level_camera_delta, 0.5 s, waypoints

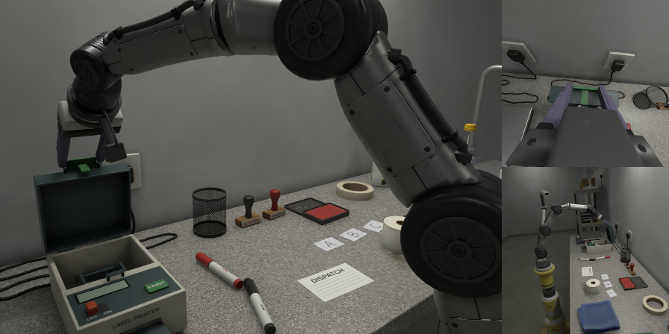R -286 171 622, -44 68 59, 81 0 59, 50. Camera 407, 1 28 96, 100 -2 0

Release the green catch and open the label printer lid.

R474512538512500509489
